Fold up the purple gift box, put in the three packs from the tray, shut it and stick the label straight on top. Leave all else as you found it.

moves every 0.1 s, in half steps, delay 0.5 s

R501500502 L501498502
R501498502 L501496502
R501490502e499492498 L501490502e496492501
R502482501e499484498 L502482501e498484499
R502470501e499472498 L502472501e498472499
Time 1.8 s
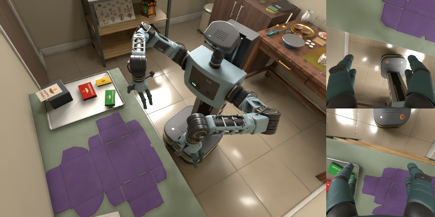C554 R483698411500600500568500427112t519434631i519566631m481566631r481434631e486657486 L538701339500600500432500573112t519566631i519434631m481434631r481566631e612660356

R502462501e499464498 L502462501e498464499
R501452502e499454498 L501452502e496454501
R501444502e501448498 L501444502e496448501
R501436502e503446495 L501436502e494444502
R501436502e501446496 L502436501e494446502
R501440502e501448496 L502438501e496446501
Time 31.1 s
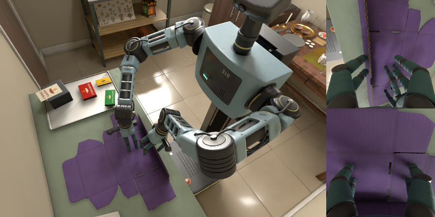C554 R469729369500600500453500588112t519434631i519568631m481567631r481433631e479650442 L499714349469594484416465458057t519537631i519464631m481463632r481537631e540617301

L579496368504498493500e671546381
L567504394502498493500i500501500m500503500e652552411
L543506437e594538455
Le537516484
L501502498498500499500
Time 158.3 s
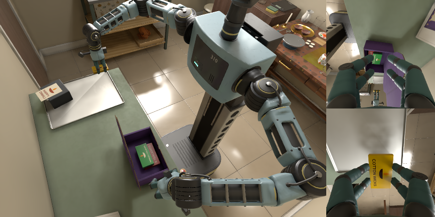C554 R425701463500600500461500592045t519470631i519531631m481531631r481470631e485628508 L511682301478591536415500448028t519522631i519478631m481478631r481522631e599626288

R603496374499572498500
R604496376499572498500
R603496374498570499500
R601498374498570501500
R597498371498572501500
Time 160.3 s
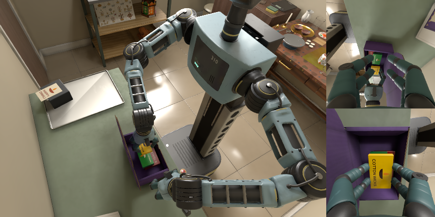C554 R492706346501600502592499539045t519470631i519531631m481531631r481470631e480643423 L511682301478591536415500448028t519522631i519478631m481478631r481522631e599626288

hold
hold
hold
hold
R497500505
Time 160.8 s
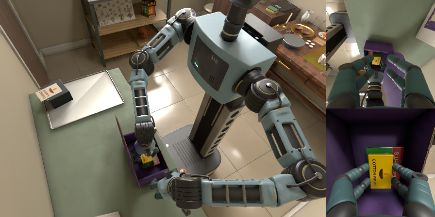C554 R493719343500600501592500539045t519470631i519531631m481531631r481470631e487649418 L511682301478591536415500448028t519522631i519478631m481478631r481522631e599626288

R498500507
hold
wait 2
Rt500506499i500491499m500491499r500509499
Rt500502500i500497500m500497500r500503500
Rt500499500i500501500m500501500r500499500
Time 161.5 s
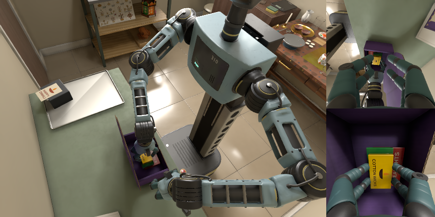C554 R492719344500600500592500539045t519470631i519531631m481531631r481470631e487649419 L511682301478591536415500448028t519522631i519478631m481478631r481522631e599626288

Rt500497500i500503500m500503500r500497500
Rt500495500i500505500m500505500r500495500
Rt500494500i500506500m500506500r500494500
Ri500503500m500504500r500496500
Rt500498500m500502500
R501490502t500505500i500495500m500495500r500505500
R501452502
R502412506i500495500m500495500
R514388523t500503500i500495500m500496500r500504500
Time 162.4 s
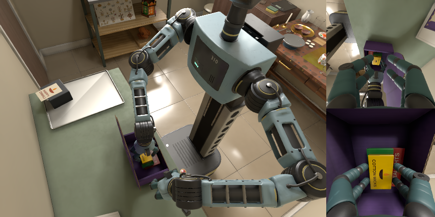C554 R492720344500600500592500539055t519465631i519536631m481536631r481465631e486649419 L511682301478591536415500448028t519522631i519478631m481478631r481522631e599626288

R527392549t500506500i500490499m500490499r500510499 L501498504
R533420580t500501500i500499500m500499500r500501500
R533450601t500499500r500498500
R521476581
R512490546
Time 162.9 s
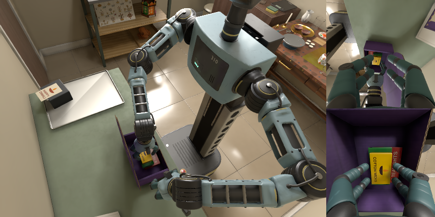C554 R492713344500600500592500539049t519468631i519533631m481533631r481468631e485646420 L511682301478591536415500448028t519522631i519478631m481478631r481522631e599626288

hold
hold
R501500502
R501500502500504500500 L498502499501498502500
R503504495500526500500 L476520471505484505500
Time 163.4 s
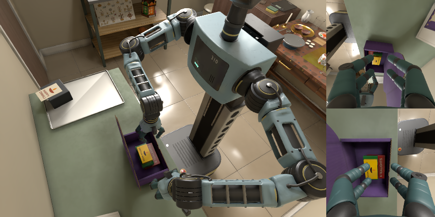C554 R497697357499600499592501539044t519470631i519530631m481530631r481470631e475642432 L511682301478591536415500448028t519522631i519478631m481478631r481522631e599626288

R507510486500550500500 L452542436513468509500
R507514478500568500500 L433560410518458514500
R506514474500574500500 L423564404521454515500
R506516474500576500500 L407554427519456516500
R504516476498576501500 L397538455514462513500
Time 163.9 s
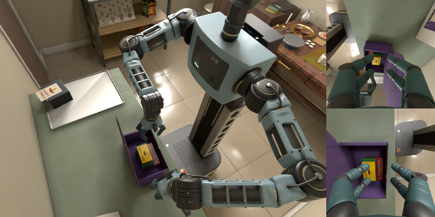C554 R498697360500600500592500538045t519469631i519531631m481531631r481469631e475642433 L511682301477590536415500447028t519522631i519478631m481478631r481522631e599626288

R501516479498576501500 L421520481508474508500
R497518482498576501500t500494500i500506500m500506500r500494500 L457508495
R495518481498576501500t500482500i500518500m500518500r500482500
R495520481500576500500t500471500i500529500m500529500r500471500
R493520481500576500500t500465496i500536496m500536496r500464496
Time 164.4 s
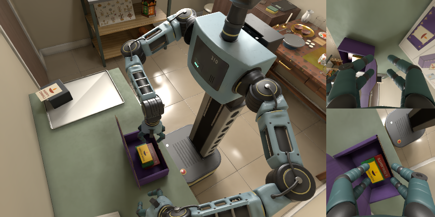C554 R499700355500600501600500493045t519469631i519531631m481531631r481469631e478645429 L496693284460583539432502427028t519522631i519478631m481477631r481522631e589632288

R489522482500576500500t500466489i500539488m500539488r500462488
R487526481498572501500t500475489
R484528479498564501500
R488520485498544501500r500493496
hold
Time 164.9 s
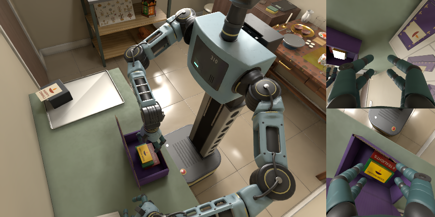C554 R499704350500600500580500440077t519452632i519545632m481546632r481454632e482648425 L486696282453580538441503420028t519522631i519477631m481477631r481522631e581635289

hold
hold
R501500504
hold
hold
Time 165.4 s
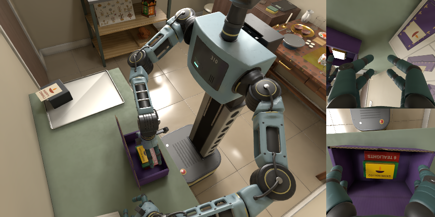C554 R496710345501600500541500409112t519416620i519583621m481583621r481417620e486651421 L486696282453580537441503420028t519522631i519477631m481477631r481522631e582635289

R502498501
L499496504
hold
hold
hold
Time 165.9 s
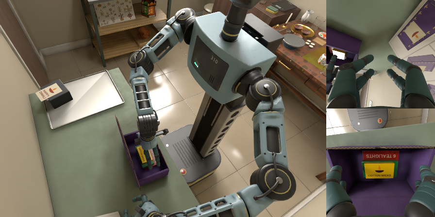C554 R495710345500600500538500408112t519416620i519584620m481584620r481415620e486651421 L486696282453580537441503420028t519522631i519477631m481477631r481522631e582635289

R501544504
R500588506501500502500
R500610506
R499598504 L504498507
R501576504 L511498528498496499500
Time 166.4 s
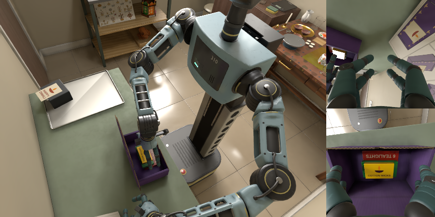C554 R495710345500600500538500408112t519416620i519584620m481584620r481415620e486651421 L486696282453580537441503420028t519522631i519477631m481477631r481522631e581635289

R501558504 L521498548495492495500
R501534504 L533496555
L542496549t500501500i500499500m500499500r500501500
Rt500502501i500496502m500497502r500504502 L542498543
Rt500505503i500491505m500491505r500509505 L536500544t500504500i500496500m500494501r500504500
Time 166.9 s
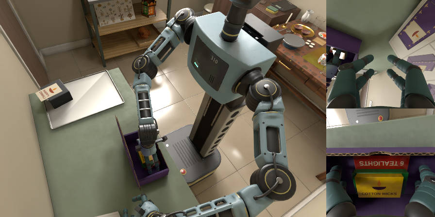C554 R495727345500600501538501408112t519416620i519584620m481584620r481415620e490656420 L486696282453580537441503419028t519522631i519477631m481477631r481522631e581635289

Rt500509505i500486508m500486508r500515508 L527498549501498498500i500497500m500491501r500503500
Rm500488507r500514508 L519498551499498496500t500504500i500496500m500486502r500505500
Rt500507504i500491505m500491505r500510506 L509498549t500503500i500497500m500485502
Rt500505503i500494504m500494504r500507504 L501500545500500500500t500504500i500495500m500484501r500505500
Rt500503502i500496503m500495503r500505503 L495500543505508505500m500487500
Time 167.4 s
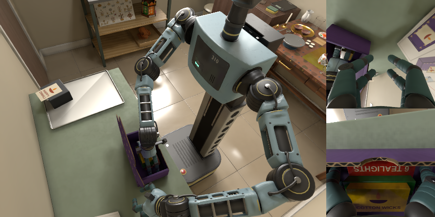C554 R495732345500600500538500408112t519414619i519584620m481585620r481415619e492658420 L494695291453582533444501417030t519523631i519477631m481482630r481523631e591632288

Rt500502501i500497502m500496502r500504502 L488500542512518513500t500504500i500496500m500489500r500503500
Ri500497502m500497502r500503502 L476498543518532522500r500502500
Rt500501501i500497502m500498502r500502502 L467498542524540527500t500499500i500501500m500501500r500499500e463522501
Ri500498501m500498501r500501501 L461500541528544528500m500504500r500498500
Rm500498501 L457498540530544527500t500495500i500505500m500510500r500495500
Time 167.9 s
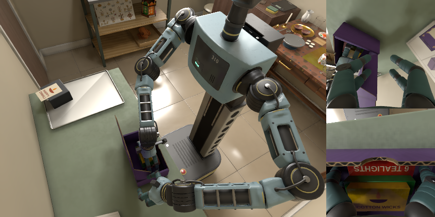C554 R495731345500600500538500408112t519416620i519584620m481584620r481416620e492658419 L497695300454582533445502417040t519528631i519472631m481470631r481528631e597631288

Ri500497502m500497502r500503502 L456498536531542525500t500494499i500509498m500508499r500491498
Rt500503502i500497502m500496502r500505503 L457498532529540523500t500487497i500520495m500517496r500480495
L463498524525532518500t500481494i500528490m500526492r500471490
L470498518520526513500t500484494i500525490m500525491r500474490
Rm500497502r500504503 L479498514515518509500t500486494i500519490m500523490r500479490
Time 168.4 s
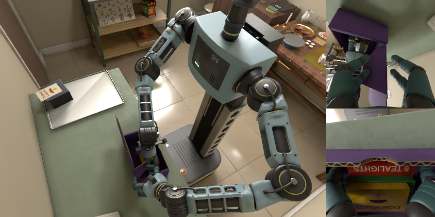C554 R495731345500600500538500408112t519415619i519584620m481584620r481415619e492658419 L492695310453568557425503434044t519530631i519470631m481467631r481530631e591635289

Rm500498501r500503502 L486500510509512504500t500494498i500508496m500513495r500489495
Rt500502501i500498501 L490498509t500498500m500505498r500491496
Rm500499501 L492498508t500498500i500509496m500506498r500490495
R502514506502498499500r500503502 Lt500496499i500511495m500509497r500488494
Ri500499501 L496498509i500511494m500509496
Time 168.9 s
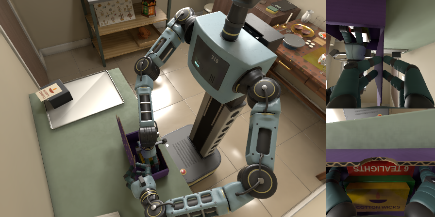C554 R495731345500600500538500408112t519415619i519584620m481583620r481415619e492658419 L484694316463548580410503456000t519511626i519495624m481489626r481508626e576644293

Rm500499501 Li500512494
L499498511
Rm500498501
Ri500497502m500497502
L500498508
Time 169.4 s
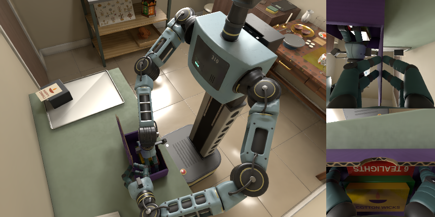C554 R495731345500600500538500407112t519415619i519584620m481584620r481415619e492658420 L483694316465545582409503460000t519510626i519495624m481490626r481508626e571645295

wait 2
Ri500498501m500498501 Li500511494
Li500512493m500508496
L498498507t500496498i500509495m500506497r500491495
Ri500499501m500499501 L494498508497504505500t500499500i500503499m500502499r500497499
L494498508496508509500t500501500i500499500m500499500r500501500
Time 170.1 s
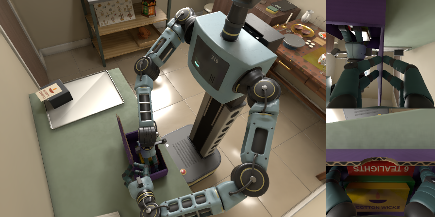C554 R495731345500600500537500407112t519415619i519584620m481584620r481415619e492658420 L483694317465545582409503460000t519510626i519496624m481490626r481508626e571645294

Rr500502502 L502498501494506508500t500503500i500497500m500497500r500503500
Rr500503502 L515500488493500504500t500501500i500500499m500499500r500500499
Rt499502501i500497502m500497502r500504502 L533502460489490497500t500502500i500499500m500498500r500501500
R503506503t500503502i500496503r500504503 L546502438486482493500t500511502i500488503m500489502r500511502
R501462504500500500500t500501501i500498502m500498502r500502502 L551500433484476488500t500517503i500483505m500484503r500516503
R499412504500504500500t500506504i500494504m500494504r500506504 L551500443483474484500t500513503i500483505m500485503r500518503
R497368505t500512508i500489507m500488508r500511507 L551498464481468476500t500507502i500487504m500491502r500510502
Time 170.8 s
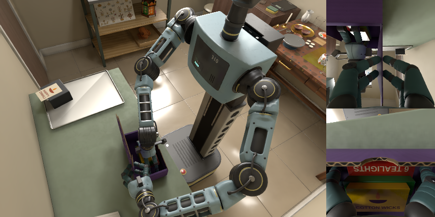C554 R495732345500600500537500407112t519415619i519585619m481585620r481415619e492658420 L483694317466545583407499463004t519512627i519492624m481488627r481512627e570646295

R498358509m500490506 L549498483478464473500
R502386524497492503500t500514507i500488507m500487507r500512507 L549498499477462469500t500502501i500495502
R508424537493486506500t500513504i500487505m500486505r500514505 L550500508475460469500i500497501m500499501
R507452552490480509500t500512503i500487504m500488504r500513504 L550502516477460469500
R504464557488478509500t500513501i500489502m500491502r500510502 L547502521477460469500
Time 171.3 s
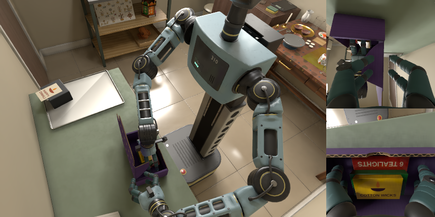C554 R495723345500600500536500407112t519419622i519581622m481581622r481419622e490657420 L492695304458556572414501449034t519528630i519477629m481473630r481528630e582641291

R499470560488476511500t500513500i500485501m500486501r500514501 L544502526477460469500
R493474562488476511500t500512500i500487500m500487500r500513500e470502566 L543500528477460467500
R490480563490476511500t500511500i500488500m500488500r500512500 L544502528477460467500
R483484562490478509500t500512500i500488500m500489500r500512500 L544502528477460467500
R479490563490478509500t500512500i500487500m500488500r500512500 L542504526475460469500
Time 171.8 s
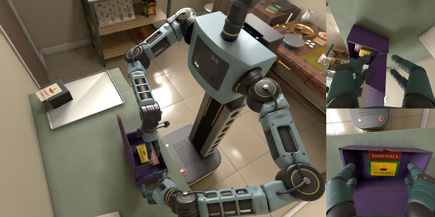C554 R496704351496600495543497410108t519440631i519564630m481563631r481437630e481650427 L502696304456576547434507426043t519530631i519471631m481470631r481530631e598632289

R477492562488478509500t500512500i500488500m500488500r500512500 L538504527476460471500
R477494562488476511500t500512500i500488500m500488500r500512500 L521504534483466475500
R474494560488478511500t500512500i500488500m500488500r500512500 L505504542491472482500
R474494560490478511500t500505500i500488500m500488500r500512500 L492506548499478488500
R474494558488478509500t500505500i500489500m500489500r500511500 L486506549501478489500e449504493
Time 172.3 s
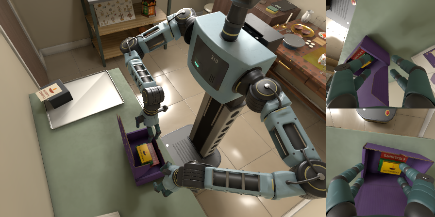C554 R493699363490598485558494419070t519459631i519545631m481546631r481454631e474650442 L512696309466592520460505408043t519530631i519471631m481470631r481530631e605628289

R474494558488476509500t500509497i500488497m500488497r500512497 L486506549502480491500e445504496
R472494559488476509500t500503500i500496500m500495500r500504500 L486506549500480492500e444510498
R470494558488478511500t500506499i500491498m500490498r500510498 L486506549500480492500e444512500
R464494553488478511500t500497501i500502501m500501501r500499501 L484506548502480491500
R455496543488478511500i500502501 L481504546502480491500
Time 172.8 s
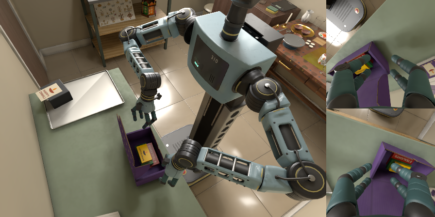C554 R488697376485595474572492431038t519474631i519528631m481529631r481471631e471649461 L515698316477597504483500402043t519530631i519471631m481470631r481530631e599629288

R449496534488478511500t500497501 L481504546502480491500
R442496523488478511500 L481504546500480492500
R440496516488478509500 L479504545500480492500
R440498507488476509500 L478504543500480492500
R439498504488476509500 L476506543502480491500
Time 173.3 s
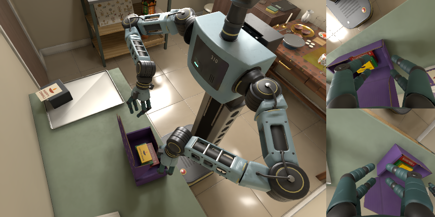C554 R481696388484591463583492445024t519480630i519520630m481519630r481481630e473644481 L512699326484599502498502400043t519530631i519471631m481470631r481530631e588631288

R438498502488478511500 L476508541502480491500
R438498502488478511500e504482515 L475510540502480491500t500506500i500493500m500494500r500506501
R440498499487478512500e503486510 L472516534500480492500t500518500i500481500m500482500r500518501
R439498497487478512500 L470520528500480492500t500529500i500471500m500471500r500529500
R442498490490482509500 L468526521500480492500t500532498i500467498m500467498r500533498
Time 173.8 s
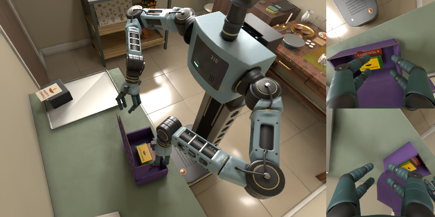C554 R468696392485586452592495461028t519478631i519522631m481522631r481478631e477640493 L507700336490600500514502401043t519530631i519471631m481470631r481530631e575634290

R445498481493488506500 L467528515500482494500t500537488i500461488m500461488r500539488
R452498467495494503500 L468532511501488496500i500471488r500529488
R461498461 L469532508m500482490
R477498469 L481522505
R492498484501500502500
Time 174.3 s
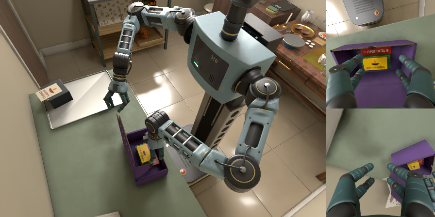C554 R455695391487580442597500478028t519478631i519522631m481522631r481478631e478637497 L501704343497600500529500404087t519553632i519450632m481450632r481550632e562637295

hold
hold
hold
hold
hold
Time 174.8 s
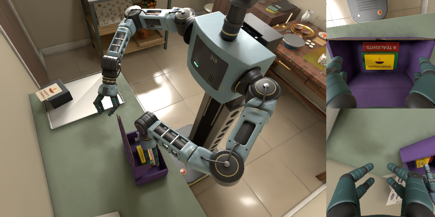C554 R446695385488579439598501482028t519478631i519522631m481522631r481478631e475639491 L495710345501600500535500406112t519584620i519417621m481417621r481583621e555641300

R501498498 L501500498
hold
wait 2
L504544499500498500500
L506588500500496500500
L507610502
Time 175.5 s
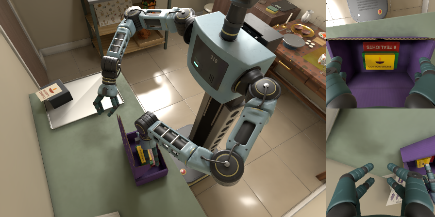C554 R445695384488579439598501482028t519478631i519522631m481522631r481478631e475639490 L495710345500600500535500406112t519584620i519416620m481416620r481584620e555641300

R506500498 L504600501e495538520
R524498490502502499500 L504578501e494530518
R547498482506504498500 L504558499e495520514
R560498486 L504534499
R565500495t500499500i500502500m500501500r500499500
R560502501
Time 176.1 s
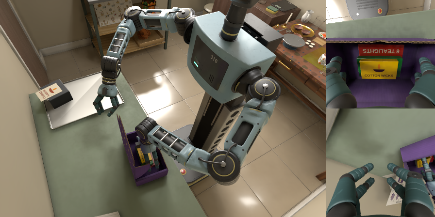C554 R445695384488579440598502482028t519478631i519522631m481522631r481478631e475639490 L495719345501600500536500407112t519584620i519416620m481416620r481584620e555646302

R557502496500500500500t500497500i500504500m500506501r500496500 L502514499500500500500
R552502486502502499500t500497500m500509501
R548500479t500495500i500504500m500514502r500495500
R542502472504504499500i500503500m500515502
R538502470502500499500t500496500i500505500m500515501r500496500 Lr500498501
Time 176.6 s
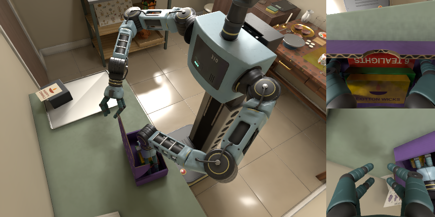C554 R454695383487580442598502480029t519477631i519522631m481521631r481478631e474639489 L495731345500600500537500407112t519585619i519415619m481416620r481585619e554649305

R530502465494492502500m500512500r500497500e492508477 Lt499498501
R523500461485480504500t500497500i500504500m500510500r500496500
R515498455474468503500
R509498448468458502500t500501500i500498500m500499500r500501500
R504498443463454499500t500505499i500493499m500494499r500507499 Li500501501
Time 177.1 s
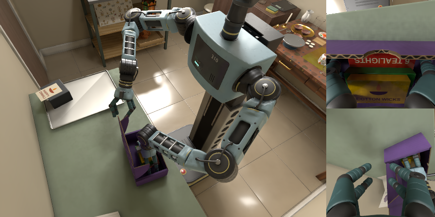C554 R464695381486580442598502479038t519473631i519527631m481525631r481473631e475641488 L495732345499600500537500407112t519585619i519416620m481416620r481585619e554649305

R497498443462454497500t500511498i500484497m500484498r500516497
R492498444462456496500t500517495i500475492m500475493r500525492
R489496449464460497500t500517495i500476491m500474492r500526491 Li500502501
R490496455470466495500t500510497i500485494m500482494r500520493
R493496465476472494500t500507499i500493499m500488497r500514496 Lt500499501
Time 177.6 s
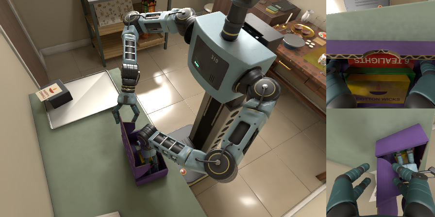C554 R469695373493575434600502491046t519469631i519531631m481536631r481469631e474643485 L495731345500600500537500407112t518584620i519415619m481415620r481584620e554649304

R499494473482480494500t500500502i500502503m500496500r500505500
R505496478489486497500t499498502i500506504m500499501r500499502
R504498484494494500500t500500501i500501501r500500501 Lr500498501
R502500491t500505499i500494498m500496500r500506499
R501500496i500494498m500493498r500509497 Lt500497501
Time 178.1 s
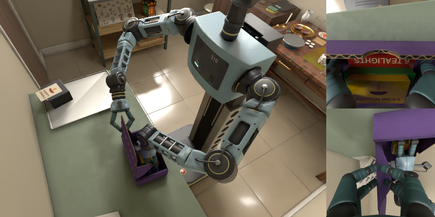C554 R468695361521553418597502526000t519490626i519505623m481513626r481489626e474649479 L495731345500600500537500407112t518584620i519415620m481416620r481584620e554649304

Rt500506499i500492498m500491497r500510497
R504500499t500506499i500490497m500490497r500511496 Lt500497501r500497501
R506500498t500506498i500489496m500489496r500512495
Rt500507497i500488494m500488495r500513494 Lr500498501
Ri500487494m500487494r500514493 Lt500499501
